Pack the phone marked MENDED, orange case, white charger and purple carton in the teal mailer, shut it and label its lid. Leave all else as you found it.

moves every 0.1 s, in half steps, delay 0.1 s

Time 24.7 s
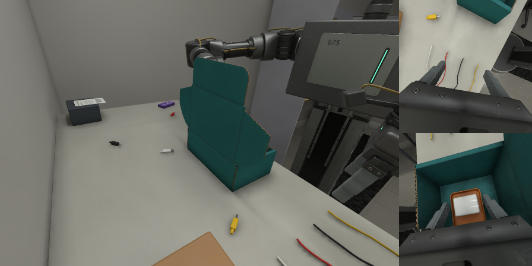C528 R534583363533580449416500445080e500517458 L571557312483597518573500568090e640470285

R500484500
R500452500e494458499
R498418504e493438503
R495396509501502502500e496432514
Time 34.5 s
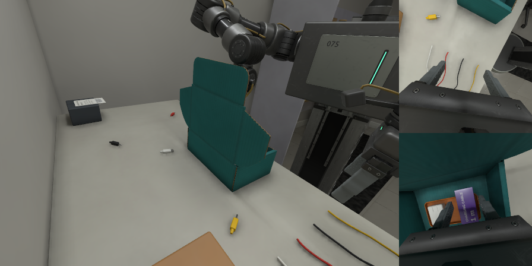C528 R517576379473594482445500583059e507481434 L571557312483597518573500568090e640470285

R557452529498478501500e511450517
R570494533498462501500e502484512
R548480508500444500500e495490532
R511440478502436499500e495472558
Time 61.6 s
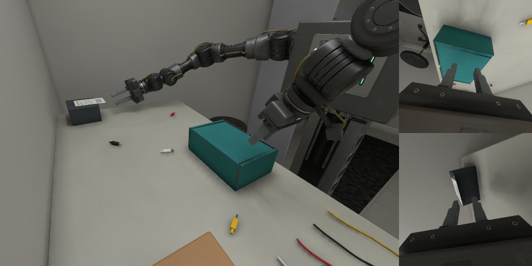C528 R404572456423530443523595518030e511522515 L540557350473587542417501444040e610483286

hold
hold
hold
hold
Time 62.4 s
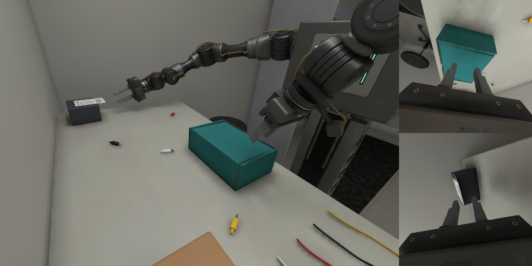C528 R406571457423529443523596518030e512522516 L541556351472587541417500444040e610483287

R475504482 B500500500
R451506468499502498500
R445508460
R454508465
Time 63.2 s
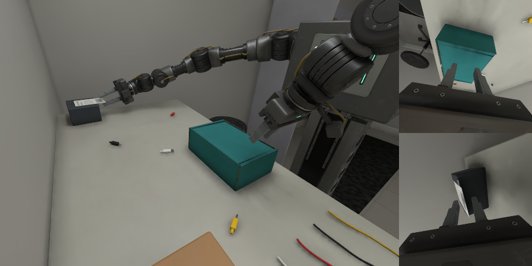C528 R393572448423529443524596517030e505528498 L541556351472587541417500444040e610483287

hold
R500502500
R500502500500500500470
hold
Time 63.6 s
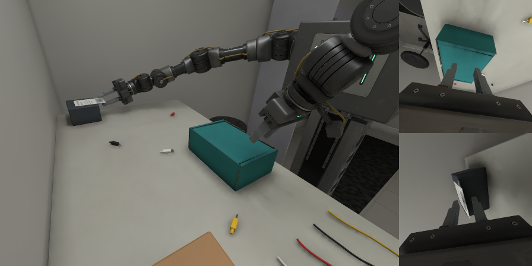C528 R392572448423529444524596517030e505528496 L541556351472587541417500444040e610483287

hold
hold
hold
hold
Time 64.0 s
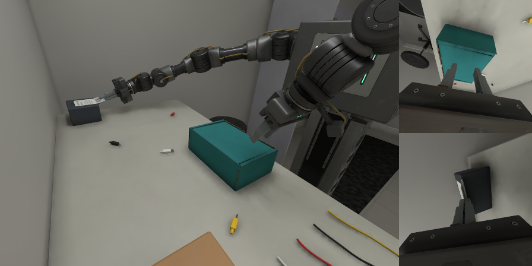C528 R392570448422528443522596516000e505528496 L542556351472587541417500444040e610483287

R503514500
R508490507
R514464512
R517436515
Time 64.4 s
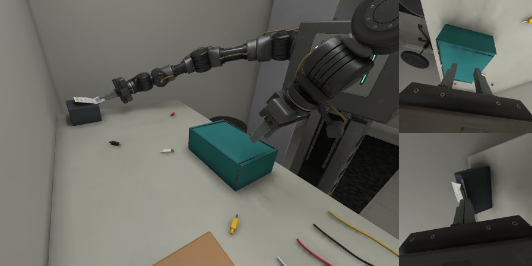C528 R393570448423529443523596517000e505526499 L541556351472587541417500444040e610483287

R521428514
R523424512
R523432507500496500500
R544446488500490500500
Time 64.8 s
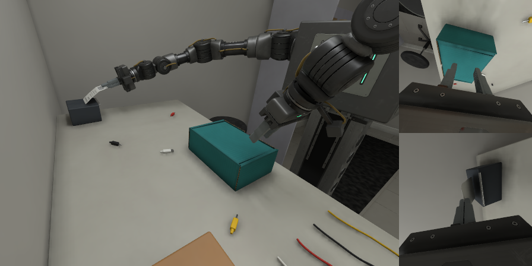C528 R397553451423529444524596517000e509514512 L541556351472587541417500444040e610483287

R571462463500484500500e522464546
R597474442500476500500e529474549
R612482428500472500500e525482541
R619488422500468500500e522488534
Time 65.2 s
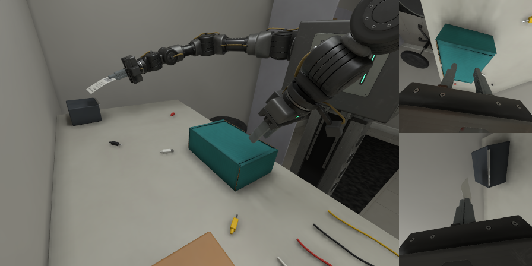C528 R410546444429529436522596520000e513510520 L541556351472587541417500444040e610483287

R621488421500468500500e520492528
R619490422500468500500e518498522
R624490421500466500500e508494514
R624494421500464500500
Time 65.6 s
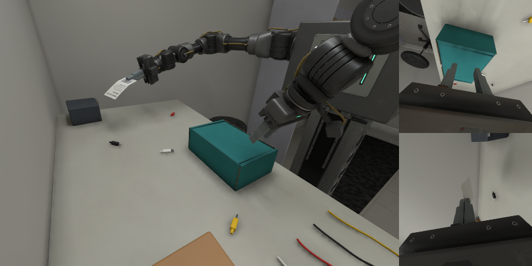C528 R435543428445529422517596524000e517508526 L541556351472587541417500444040e610483287

R624496421499462498500
R625502422499458498500
R628506423500454500500
R626510424500452500500
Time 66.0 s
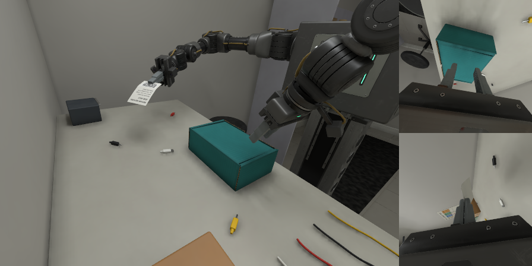C528 R462541412467529410510596528000e517508527 L541556351472587541417500444040e610483287

R627514425499450498500
R630520426499446498500e469502455
R627522428500444500500
R627524431500440500500
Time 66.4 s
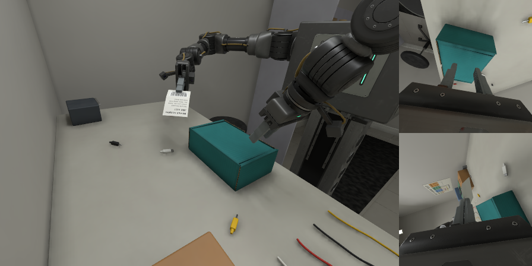C528 R489544396501529404500596529000e513509520 L541556351472587541417500444040e610483287

R628528435500440500500
R614526444500446500500
R598524452502452499500
R566518467502466499500
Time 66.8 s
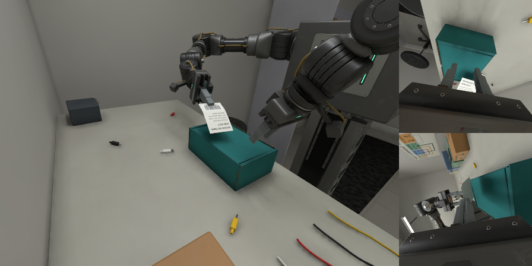C528 R515549383539529413487596526000e505511504 L541556351472587541417500444040e610483287

R537510483500480500500
R516504495
hold
hold
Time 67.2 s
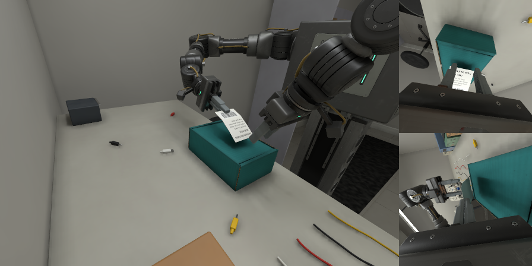C528 R524551378554530421483596524000e501512495 L541556351472587541417500444040e610483287

hold
R499520498e499502496
R500538500e498508491 L498504504
R498544504500500497500 L487516526
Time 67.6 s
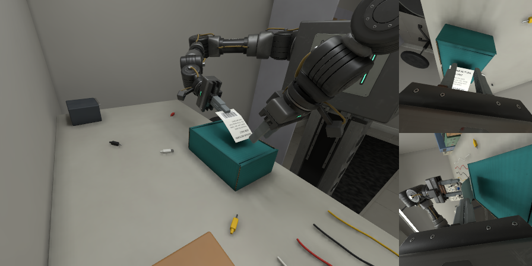C528 R524552378554530421483596524000e501513495 L541556351472587541417500444040e610483287

R496542508 L473528550
R493542511500500500500 L465536564
R492542512 L465540564
R492534509 L475538546
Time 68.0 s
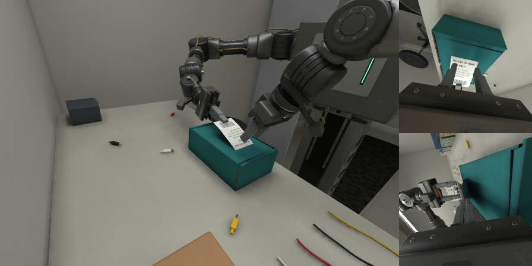C528 R524561379554529421484596524000e502516494 L537561359473587541417500444040e602487292

R497526505 L488534523
R500514503 L495526507
L500520503501500502500
L500512500
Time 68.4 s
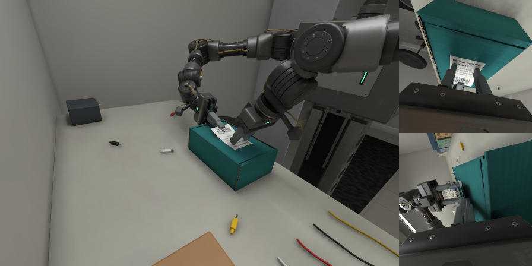C528 R523566381554529421484596524000e502519494 L533567366473587541417500444040e597492297

R500502500
hold
hold
hold
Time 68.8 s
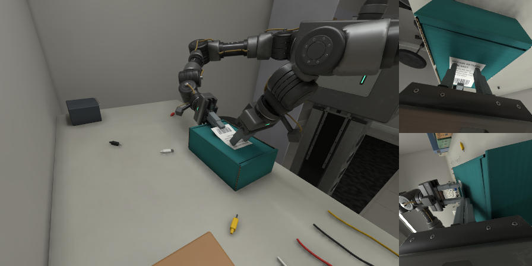C528 R523566381554529421484596524000e502519494 L533568366471586541417499444039e597493296

hold
hold
R498504501
hold
hold
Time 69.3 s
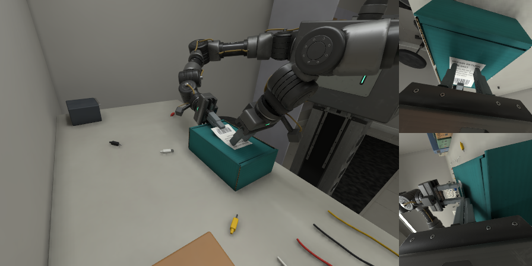C528 R523566381554529421484596524000e502519494 L533568366471586541417499444039e597493296

hold
R498502501500500500514
hold
hold
hold
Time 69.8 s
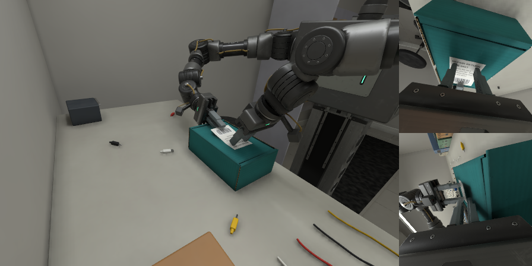C528 R523565381554529421484596524013e502519495 L533568366471586541417499444040e597493296

R497506503
R497502503
R490498513
R477498532
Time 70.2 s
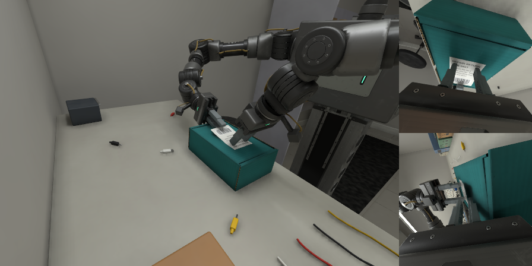C528 R523565381554529421484596524013e502519495 L533568366471586541417499444040e597493296

R466492548
R461482554
R457464561 L500504503
R450448571 L497494505e495484509
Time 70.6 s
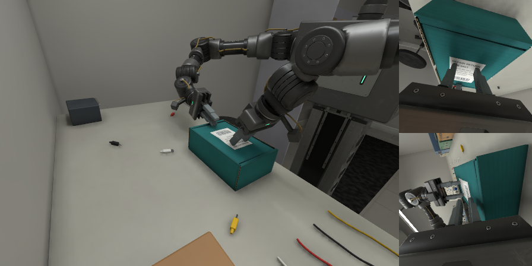C528 R517563390554529421484596524014e504516502 L533568366471586541417499444040e597493296

R450444571 L486490521
R459452564 L473492543
R471466547 L471504547
R480480526e506482513 L481516528
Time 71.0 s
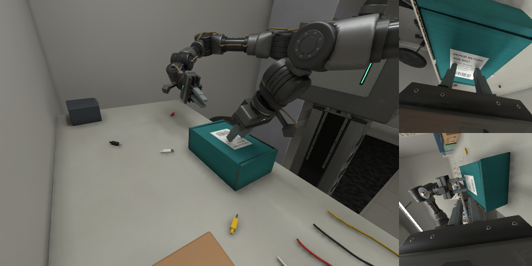C528 R507552404553529421484596524014e508509513 L530566370472587541417500444040e593491301

R490490510e501484504 L492518509
Re498496501
L501504502
L498494504
